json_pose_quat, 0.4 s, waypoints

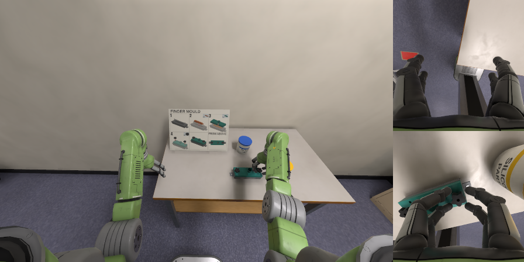R 551 -369 62, 0 0 -100, -30 -95 0, 25, tips 18 -20 146, 18 21 147, -18 21 146, -18 -21 147. L 467 251 138, 0 0 -100, 16 -99 0, 126, tips 18 74 147, 18 -74 147, -18 -74 147, -18 74 147. Base. Camera 117 1 754, 74 1 -67, 2 -100 0
{"right": {"position": [0.551, -0.369, 0.062], "rotation": [0.000, -0.988, 0.151, -0.001], "gripper": 0.025, "thumb": [0.018, -0.020, 0.146], "index": [0.018, 0.021, 0.147], "middle": [-0.018, 0.021, 0.146], "ring": [-0.018, -0.021, 0.147]}, "left": {"position": [0.467, 0.251, 0.138], "rotation": [0.001, -0.997, -0.079, 0.001], "gripper": 0.126, "thumb": [0.018, 0.074, 0.147], "index": [0.018, -0.074, 0.147], "middle": [-0.018, -0.074, 0.147], "ring": [-0.018, 0.074, 0.147]}, "base": [0.000, 0.000, 0.000]}

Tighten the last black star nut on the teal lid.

{"right": {"position": [0.551, -0.370, 0.062], "rotation": [0.001, -0.997, 0.078, 0.000], "index": [0.018, 0.021, 0.146], "middle": [-0.018, 0.020, 0.146]}, "left": {"rotation": [0.002, -0.997, -0.079, -0.001]}}
